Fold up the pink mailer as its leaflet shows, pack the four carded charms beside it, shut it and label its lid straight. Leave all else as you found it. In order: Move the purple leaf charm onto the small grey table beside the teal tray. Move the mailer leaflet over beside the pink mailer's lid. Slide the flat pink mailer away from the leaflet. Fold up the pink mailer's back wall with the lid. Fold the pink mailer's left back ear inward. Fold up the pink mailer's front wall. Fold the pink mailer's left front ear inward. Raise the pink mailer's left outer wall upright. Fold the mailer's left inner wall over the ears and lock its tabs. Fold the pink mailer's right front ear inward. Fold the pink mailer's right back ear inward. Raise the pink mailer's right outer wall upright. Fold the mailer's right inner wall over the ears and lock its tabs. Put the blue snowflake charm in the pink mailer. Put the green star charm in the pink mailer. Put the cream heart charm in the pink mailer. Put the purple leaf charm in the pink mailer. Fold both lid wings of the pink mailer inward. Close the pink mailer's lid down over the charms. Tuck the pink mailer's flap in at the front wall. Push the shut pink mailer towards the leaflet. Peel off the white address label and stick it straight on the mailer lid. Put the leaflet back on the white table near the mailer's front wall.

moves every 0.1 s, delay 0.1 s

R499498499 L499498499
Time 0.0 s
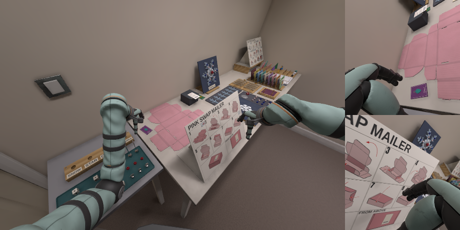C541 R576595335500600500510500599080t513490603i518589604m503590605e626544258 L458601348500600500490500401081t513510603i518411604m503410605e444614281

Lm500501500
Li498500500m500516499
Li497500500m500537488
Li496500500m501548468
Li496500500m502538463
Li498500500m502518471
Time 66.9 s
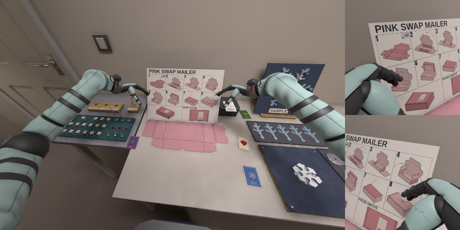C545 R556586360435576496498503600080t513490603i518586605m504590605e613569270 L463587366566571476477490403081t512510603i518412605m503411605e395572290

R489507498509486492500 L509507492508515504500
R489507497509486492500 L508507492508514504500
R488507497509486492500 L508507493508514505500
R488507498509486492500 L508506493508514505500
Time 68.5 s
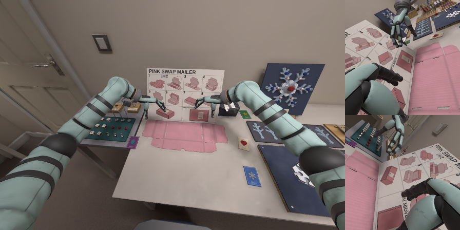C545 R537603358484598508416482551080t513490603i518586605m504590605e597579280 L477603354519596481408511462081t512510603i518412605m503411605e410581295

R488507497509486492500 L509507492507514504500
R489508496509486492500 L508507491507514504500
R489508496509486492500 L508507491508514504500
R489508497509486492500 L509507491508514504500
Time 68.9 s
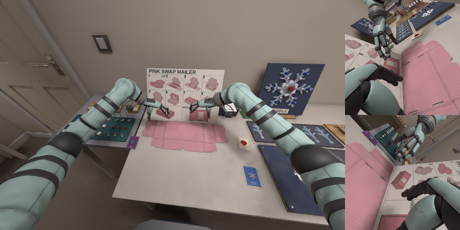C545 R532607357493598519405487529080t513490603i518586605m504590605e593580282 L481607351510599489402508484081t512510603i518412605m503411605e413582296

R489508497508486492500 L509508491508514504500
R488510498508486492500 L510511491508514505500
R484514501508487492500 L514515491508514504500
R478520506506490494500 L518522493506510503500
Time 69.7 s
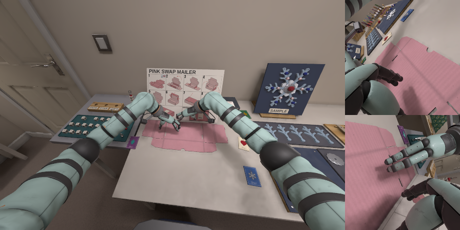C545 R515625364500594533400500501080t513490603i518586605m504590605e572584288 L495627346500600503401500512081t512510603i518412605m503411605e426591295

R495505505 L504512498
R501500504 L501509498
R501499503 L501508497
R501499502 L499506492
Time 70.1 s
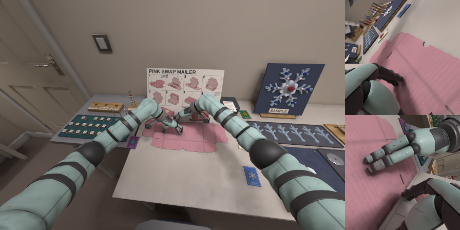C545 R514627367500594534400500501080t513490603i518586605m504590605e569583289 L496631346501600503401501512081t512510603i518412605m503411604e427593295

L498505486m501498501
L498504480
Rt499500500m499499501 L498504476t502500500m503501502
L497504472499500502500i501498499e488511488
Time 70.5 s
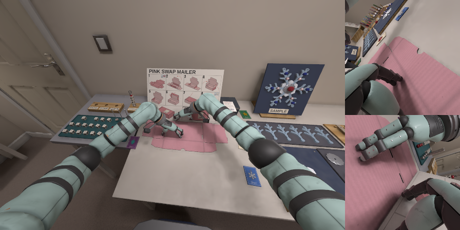C545 R514627368500594534400500501080t513489603i518586605m504590605e568583289 L496632340502600504401502511081t511511603i517412605m501407604e423596292

L497504468m504504502
L496504466t503498501m505506502
L496504466t504498501m505507502
L496504466i501497499m505508503
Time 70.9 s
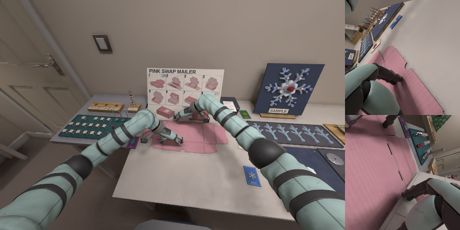C545 R514627368500594534400500501080t513489603i518586605m503590605e568583289 L495631328502600504401502510081t511511603i517413605m501406604e417600286

L496504466i501496499m505509503
L496504466499500502500
L497504466t503498500i500499499m505510502e491508486
L497504465i500501500m505510502e492508487
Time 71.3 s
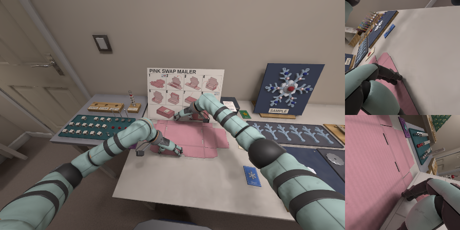C545 R514627368500594534400500501080t513489603i518586605m503589606e568583289 L494631314503600505400502510081t513511603i518410604m503407605e410602280

L496504465m505511502e491506488
L496504466t501498501e492505488
L495504468t501497501m505510502
Rm500500499 L494505470t500496501
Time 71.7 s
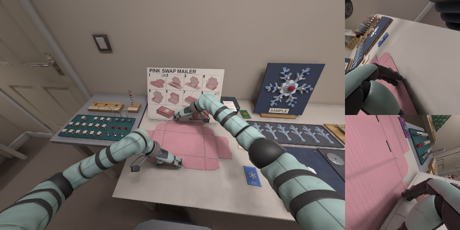C545 R514627368500594534400500501080t513489603i518586605m503589606e568583289 L492631300503600505400503509081t515510603i518411604m502410605e405605274

L494505471t499498500
L494504473t498500500m506509501
L493504475t498501500
L494504479t498501499
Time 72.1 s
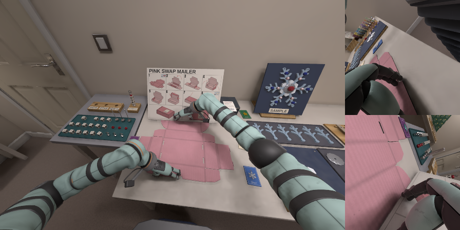C545 R514627368500594534400500501080t513489603i518586605m504590605e568583289 L490631290503600505400503509081t514509603i518411604m503410605e401606268

L495504483m506509502
Rm500500501 L497504489
Lt499497500m506508502
Lt499496501
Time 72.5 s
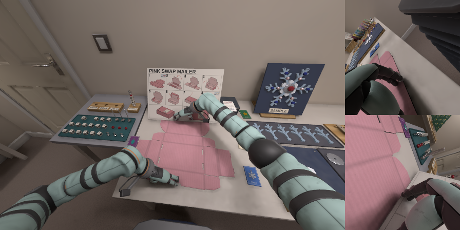C545 R514627368500594534400500501080t513489603i518586605m504590605e568583289 L489631285503600504400503509081t513509602i518411604m503411605e398607265

Lt499495501m505507502
Lt499495502
hold
Rm499500500
Lm506507502
Lt498498499m506506502
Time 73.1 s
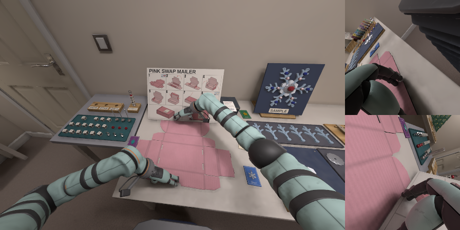C545 R514627368500594534400500501080t513489603i518586605m504590605e568583289 L489631285503600504400503509081t514506604i518411604m503411605e398607265

Lt498499499
hold
Lt498499500
hold
Rt500501500 Lm506506502
hold
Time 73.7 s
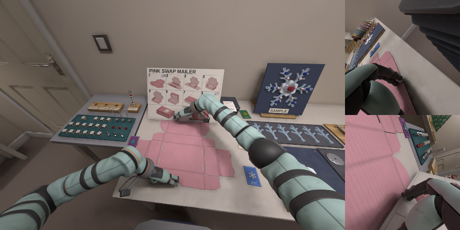C545 R514627368500594534400500501080t513489603i518586605m503590605e568583289 L489631285503600504400503509081t514506603i518411604m503411605e398607265

Lm506505502
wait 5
Ri500503499 Lm506504501
hold
hold
Rt500500499
hold
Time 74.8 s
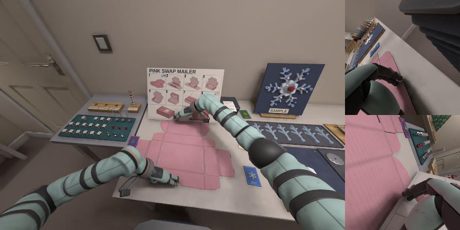C545 R514627368500594534400500501080t513490603i518588605m503590605e568583289 L489631285503600504400503509081t514506603i518411604m503411605e398607265

Rt499501499
Rt499502501 Lm506503501
Rt499503501
Rt500504502
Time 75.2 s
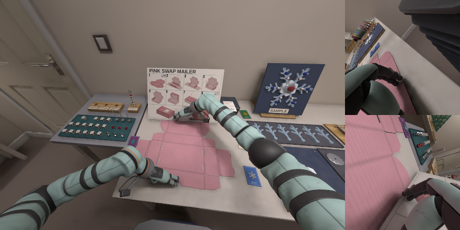C545 R514627368500594534400500501080t513490602i518588605m503590605e568583289 L489631285503600504400503509081t514506603i518411604m503411605e398607265

Rt500505502
Rt500505501
Rt499504500
Rt499502500 Lm506503502
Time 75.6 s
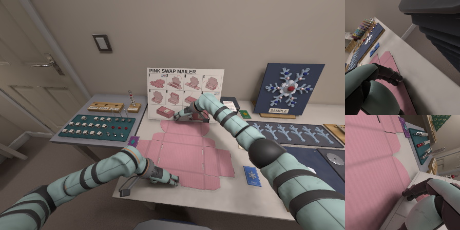C545 R514627368500594534400500501080t514494604i518588605m503590605e568583289 L489631285503600504400503509081t513506603i518411604m503411605e398607265

R500499498500500500500t499500499 Lt497499500
hold
R501498499
Rt499498500 Lm506502501
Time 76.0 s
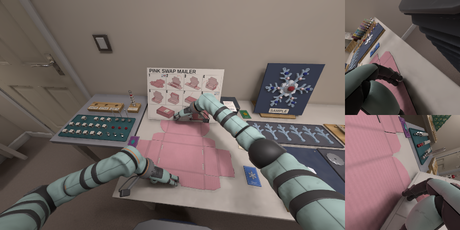C545 R514627367501594534400500501080t513495603i518588605m503590605e568583289 L489631285503600504400503509081t513506603i518411604m503411605e398607265

Rt499497500
Rt499496500m501500500
Rt500496500
Rt500497499
hold
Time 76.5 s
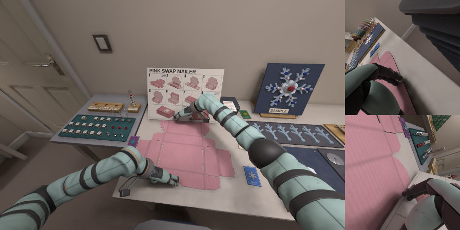C545 R514627368500594534400500501080t513491603i518588605m504590605e568583289 L489631285503600504400503509081t513506603i518411604m503411605e398607265

Rt500499500
hold
Rt500500501
hold
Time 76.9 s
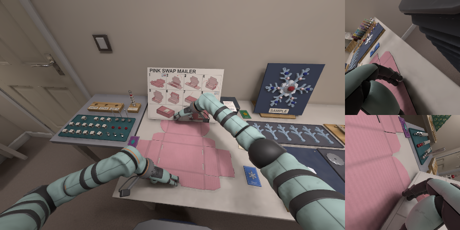C545 R514627368500594534400500501080t513488603i518588605m504590605e568583289 L489631285503600504400503509081t513506603i518411604m503411605e398607265

hold
L500495497e504498507
L501487501
Rm499500500 L508486519t500502501m501500500
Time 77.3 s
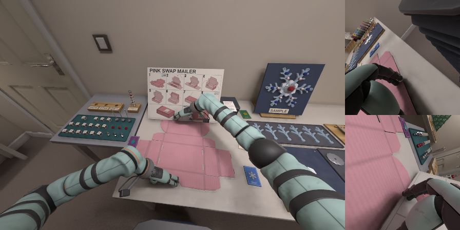C545 R514627368500594534400500501080t513489603i518588605m504590605e568583289 L489630284503600504400502509081t512506603i518411604m507411606e399607265

L514490538500502502500t501504500i499500500m497499499
L518494547500503501500t502504500m496498499e525492532
L519496549500503500500m496499499e528494527
L518497549t501502500e529493525
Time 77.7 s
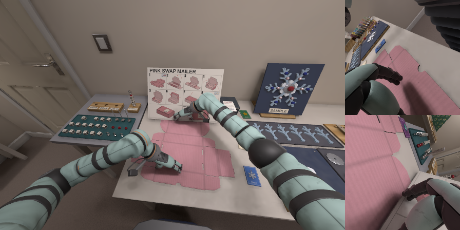C545 R514627368500594534400500501080t513489603i518588605m503590605e568583289 L494626298500600503401500512081t512509604i518411604m506411606e406602277

L517498547501502500500e529492523
L513504534
L508510520
L503511508
